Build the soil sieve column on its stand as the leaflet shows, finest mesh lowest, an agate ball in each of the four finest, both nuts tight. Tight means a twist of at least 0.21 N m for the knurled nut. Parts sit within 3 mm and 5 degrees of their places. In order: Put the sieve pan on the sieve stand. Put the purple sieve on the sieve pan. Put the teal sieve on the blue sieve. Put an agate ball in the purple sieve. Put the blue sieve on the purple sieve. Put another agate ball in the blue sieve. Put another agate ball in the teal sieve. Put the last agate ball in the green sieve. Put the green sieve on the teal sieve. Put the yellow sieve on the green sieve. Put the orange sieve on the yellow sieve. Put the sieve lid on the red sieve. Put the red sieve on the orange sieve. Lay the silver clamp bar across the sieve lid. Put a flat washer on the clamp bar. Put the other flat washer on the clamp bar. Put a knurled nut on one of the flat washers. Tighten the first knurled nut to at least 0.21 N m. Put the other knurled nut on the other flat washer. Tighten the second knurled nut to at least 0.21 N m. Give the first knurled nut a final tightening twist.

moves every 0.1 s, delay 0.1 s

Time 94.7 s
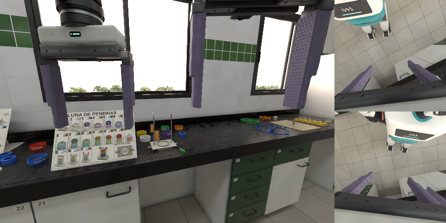C511 R530507298500600500400500505128e569476245 L466520315500600500400500505128e426479257 E503512

hold
R500497500 L500497500
R500491500e500491500 L500491500e500491500
R500483500e501482500 L500483500e500482500
R500477500e499478500 L500477500e501478500
R500475500e494478498 L500475500e502479501
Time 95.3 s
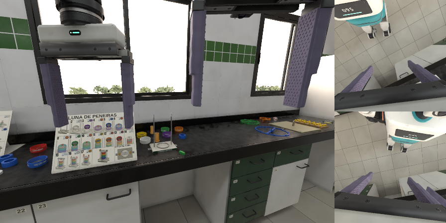C511 R530506298500600500400500505128e569477245 L466519315500600500400500505128e426480257 E503512

R500477500e496479498 L500477500e501480501
R500479500e498479499 L500479500e500480500
R500480500e501480501 L500481500e499480500
R500483500e506481502 L500483500e498479499
R500490500e507484501 L500490500e497483499
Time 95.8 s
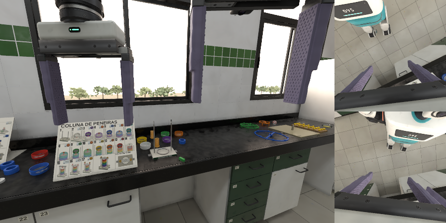C511 R530506298500600500400500506128e568477245 L466519315500600500400500506128e426480257 E503512

hold
hold
hold
hold
hold
hold
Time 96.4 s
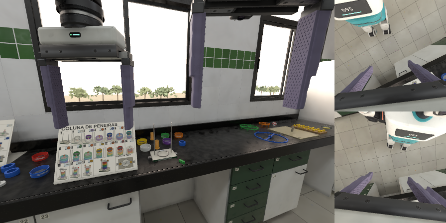C511 R530507298500600500400500505128e569476245 L466520315500600500400500505128e426479257 E503512

L500500502500498499500
L499501506501494499500e496503505
L497502510501490498500e493506509
L495504513501486496500e490508511
L494505517501481495500e487511513
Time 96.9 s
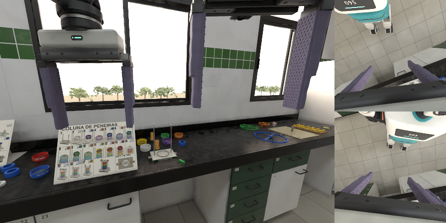C511 R530507298500600500400500505128e569476245 L465521318502600501400502494128e424480259 E503512

R500500500 L492506520501477494500e484513516
L489506523500474493500e482515517
L486508526500470492500e481518517
L484510528499467491500e479521517
L481510529498464490500e478523516
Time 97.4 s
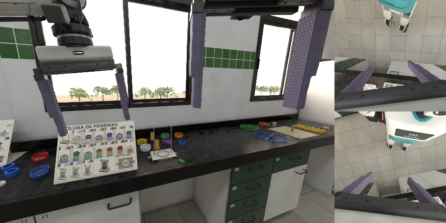C511 R530507298500600500400500505128e569476245 L460525330514599505416514448128e416488267 E503512

L477511530497462489500e477524515
L473513530496460489500e477526513
L470515529495460489500e478527510
L468516527495460489500e479526508
L467516524494461489500e480525505
